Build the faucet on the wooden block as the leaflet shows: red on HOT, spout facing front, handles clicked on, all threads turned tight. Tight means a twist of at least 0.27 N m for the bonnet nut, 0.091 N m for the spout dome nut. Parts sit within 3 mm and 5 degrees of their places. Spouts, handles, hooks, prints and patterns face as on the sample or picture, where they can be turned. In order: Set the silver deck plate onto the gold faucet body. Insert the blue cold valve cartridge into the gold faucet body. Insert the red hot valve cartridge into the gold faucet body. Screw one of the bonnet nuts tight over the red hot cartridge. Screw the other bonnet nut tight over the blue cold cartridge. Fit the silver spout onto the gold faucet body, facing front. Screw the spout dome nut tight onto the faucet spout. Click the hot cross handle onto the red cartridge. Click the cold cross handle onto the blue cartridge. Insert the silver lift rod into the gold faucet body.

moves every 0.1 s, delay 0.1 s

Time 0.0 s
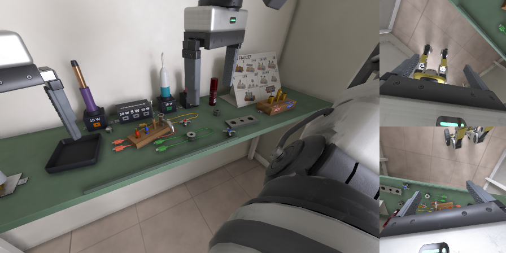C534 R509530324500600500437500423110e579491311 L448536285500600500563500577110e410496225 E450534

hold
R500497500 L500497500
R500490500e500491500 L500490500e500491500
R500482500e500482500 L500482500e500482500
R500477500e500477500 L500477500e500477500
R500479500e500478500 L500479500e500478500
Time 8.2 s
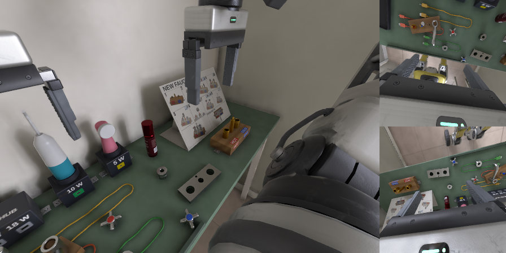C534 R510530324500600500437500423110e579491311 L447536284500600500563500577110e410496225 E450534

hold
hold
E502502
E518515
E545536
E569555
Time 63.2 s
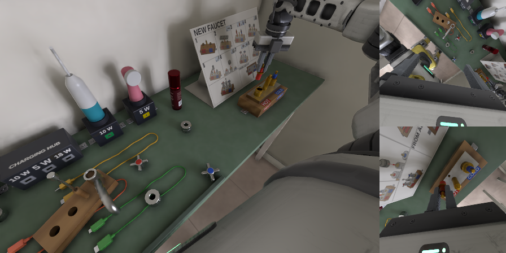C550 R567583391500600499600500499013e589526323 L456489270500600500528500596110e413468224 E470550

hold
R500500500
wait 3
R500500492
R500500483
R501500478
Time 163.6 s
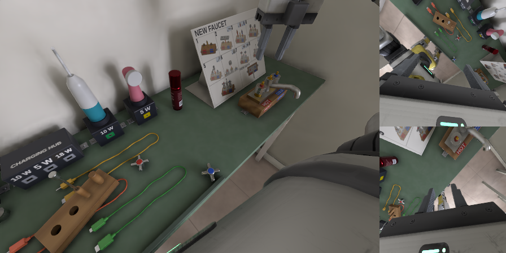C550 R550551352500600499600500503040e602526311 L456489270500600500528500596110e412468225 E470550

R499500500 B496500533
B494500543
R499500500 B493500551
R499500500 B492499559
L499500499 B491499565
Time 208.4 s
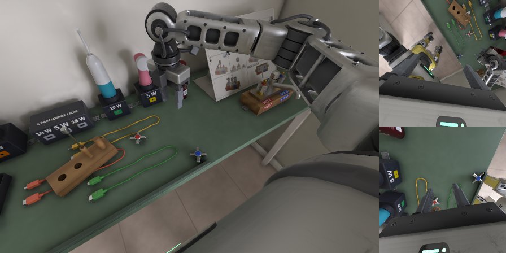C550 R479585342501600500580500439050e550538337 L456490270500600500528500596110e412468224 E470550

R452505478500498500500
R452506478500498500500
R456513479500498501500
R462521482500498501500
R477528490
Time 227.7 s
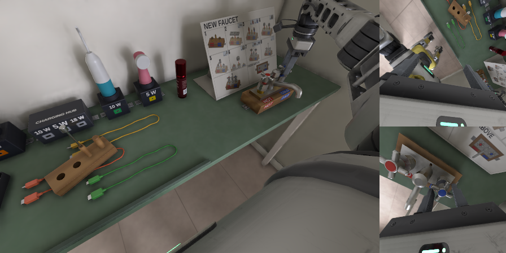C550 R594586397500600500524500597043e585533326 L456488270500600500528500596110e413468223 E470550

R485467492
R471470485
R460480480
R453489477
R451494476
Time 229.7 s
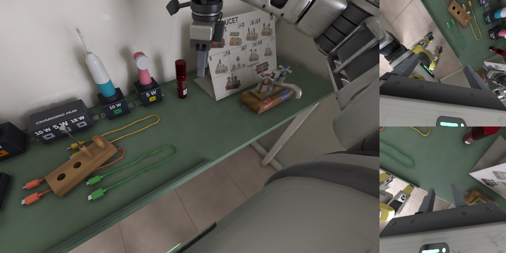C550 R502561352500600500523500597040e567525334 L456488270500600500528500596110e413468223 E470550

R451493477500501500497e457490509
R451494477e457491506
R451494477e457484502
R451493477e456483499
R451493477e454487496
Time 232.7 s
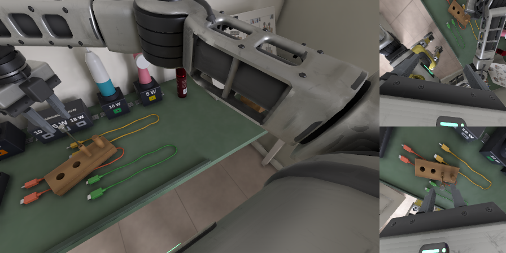C550 R419576312500600500523500597037e491524313 L456488270500600500528500596110e413468223 E470550

R500509500
R500503500
hold
R500500500500500500463
hold
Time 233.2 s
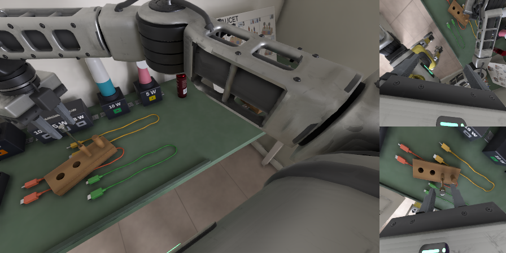C550 R419578312500600500523500597036e491525314 L456488270500600500528500596110e413468223 E470550

hold
hold
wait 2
R500488500
R500476500
R500468500
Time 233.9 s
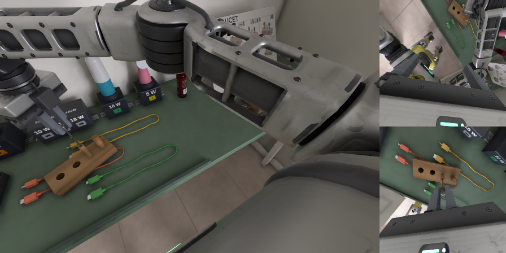C550 R419575312500600500523500597013e491522313 L456488270500600500528500596110e413468223 E470550

R500467500
R500466500
R501466500
R509466505
R520467511
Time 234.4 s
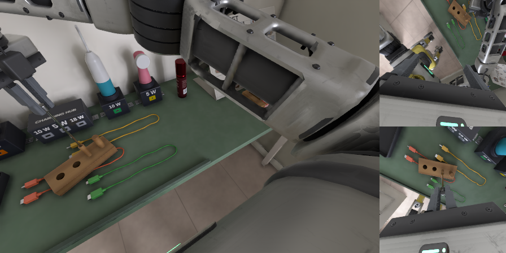C550 R420557312500600500523500597013e492513311 L456488270500600500528500596110e413468223 E470550

R533478518
R543490522
R547497525
R547497525
R547497524e546496522
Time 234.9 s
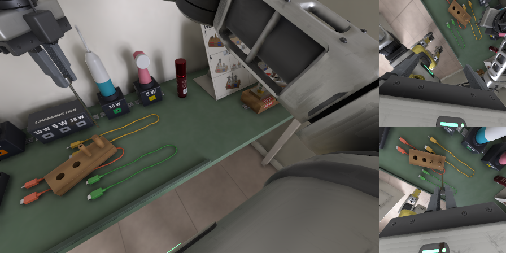C550 R442549324500600500523500597013e513510326 L456488270500600500528500596110e413468223 E470550

R547497524e547492517
R547497524e546494513
R546498524
R546497525
R547497525
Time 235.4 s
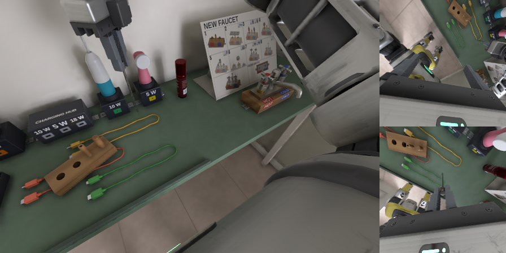C550 R467548338500600500523500597013e537509334 L456488270500600500528500596110e413468223 E470550

R547497525e543499501
R546497524e543495497
R546496524499500500500
R546497524
R547497525
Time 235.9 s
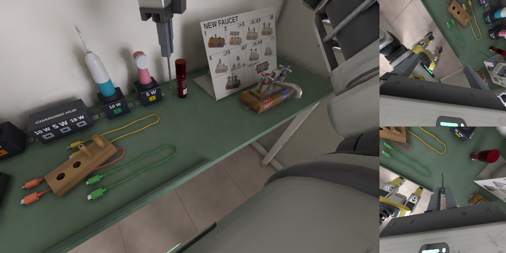C550 R490546350500600500523500597013e560510333 L456488270500600500528500596110e413468223 E470550

R547497525
R546497525
R546497524
R546497525
R546497525e522502490
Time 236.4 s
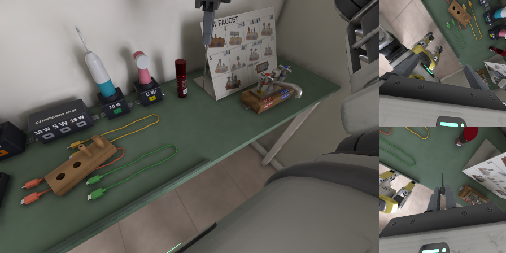C550 R515545363500600499523501597013e575514329 L456488270500600500528500596110e413468223 E470550

R546497524
R547497524
R547497525
R546497525
R546497524
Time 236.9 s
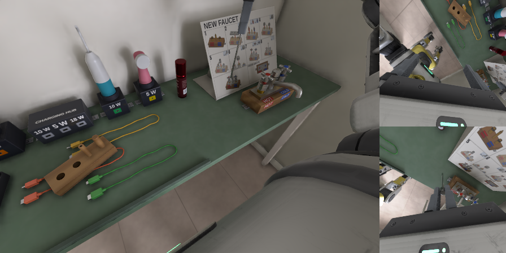C550 R540543377500600499523501597013e583515325 L456488270500600500528500596110e413468223 E470550

R546497524
R546497525
R546497525
R546500525
R544505524
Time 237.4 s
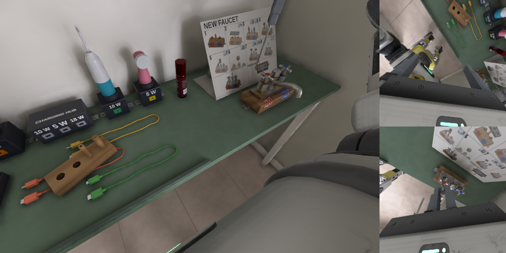C550 R567542391500600499523501597013e581514326 L456488270500600500528500596110e413468223 E470550

R535520519
R524534514
R513539508
R504534503501500500500
R500521500
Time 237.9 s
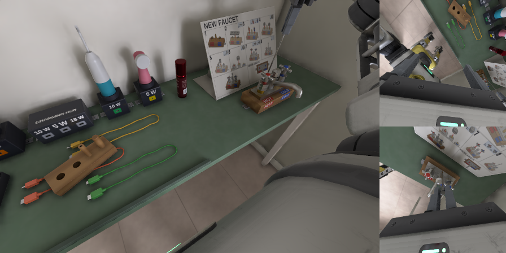C550 R579556397501600499523501597013e581519327 L456488270500600500528500596110e413468223 E470550

R499509500
R499503500
hold
R500500500
hold
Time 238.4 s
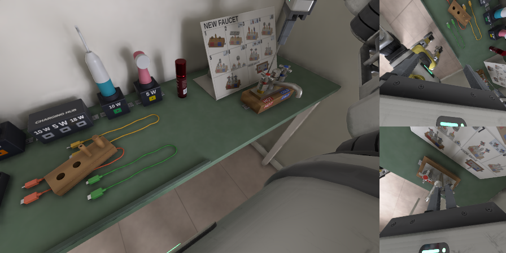C550 R579560397500600500523500597013e582520327 L456488270500600500528500596110e413468223 E470550

hold
R501503498
R503507496
R504508495
R503508495
R502508497
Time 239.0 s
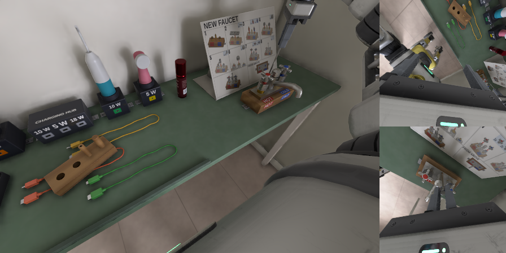C550 R580563395500600500523500597013e586522325 L456488270500600500528500596110e413468223 E470550

R501508499
R500508500
R500507500
R500504500
hold
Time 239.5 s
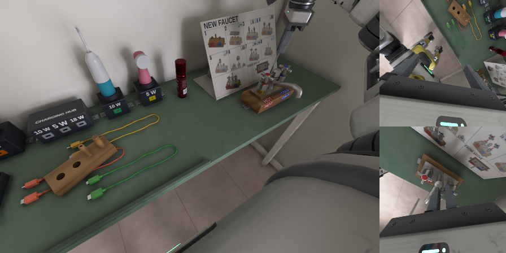C550 R580567395500600500523500597013e587523324 L456488270500600500528500596110e413468223 E470550

R500500500
hold
R500501500
R500503500
R500506500
R500508500
R500508500
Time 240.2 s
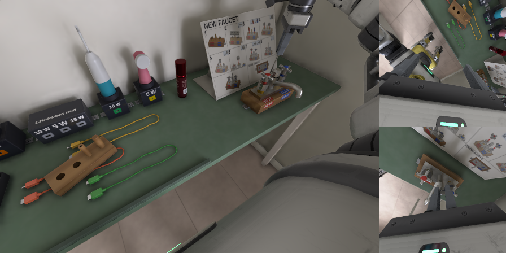C550 R580569395500600500523500597013e587524324 L456488270500600500528500596110e413468223 E470550

hold
R500501500
hold
hold
R500505500500500500509
R500510500e501500500
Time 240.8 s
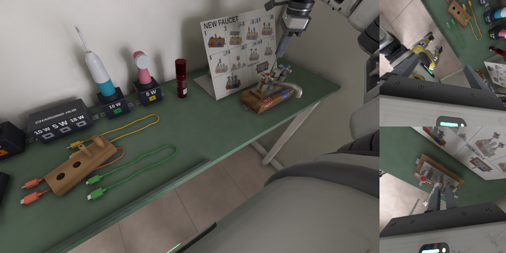C550 R580571395500600500523500597013e587525324 L456488270500600500528500596110e413468223 E470550

R499513499e502499500
R498512500500500500509e501502500
R498511500
R498509500
R499505500
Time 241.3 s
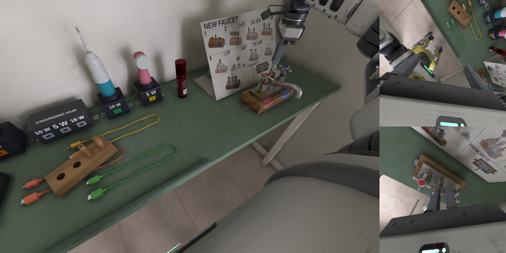C550 R579577395500600500523500597014e588526324 L456488270500600500528500596110e413468223 E470550

hold
hold
R500501500500500500512
hold
hold
R500500500
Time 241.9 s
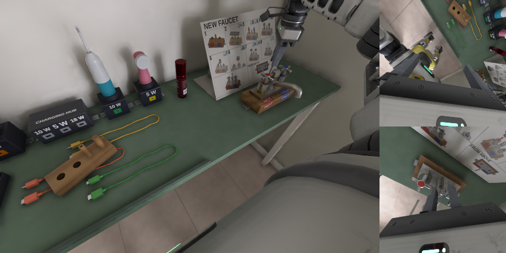C550 R579578395500600500523500597026e588526324 L456488270500600500528500596110e413468223 E470550

R500493500
R500481500
R499469500500502500540
R499461500500506500500
R499464500500508500540
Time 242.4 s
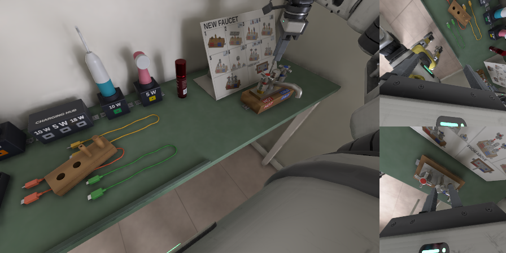C550 R579566395500600500527500596066e586523324 L456488270500600500528500596110e413468223 E470550

R500474500500509500538
R501485501500507500526
R500493501500504500500
R500497500
hold
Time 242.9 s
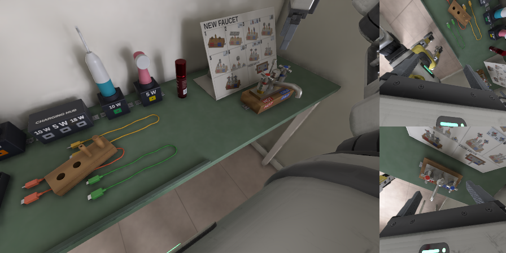C550 R579558396500600500536500593109e584520325 L456488270500600500528500596110e413468223 E470550

hold
hold
hold
hold
hold
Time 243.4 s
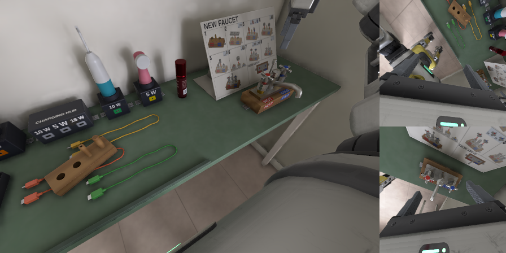C550 R579558395500600500536500593109e585520325 L456488270500600500528500596110e413468223 E470550

hold
hold
hold
hold
hold
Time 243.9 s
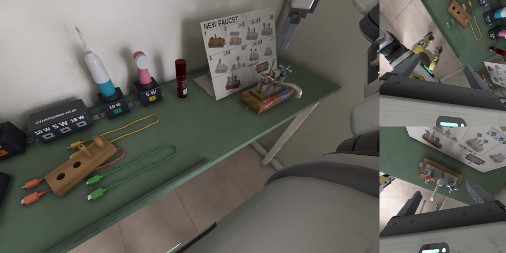C550 R579558395500600500536500593109e585520325 L456488270500600500528500596110e413468223 E470550

done
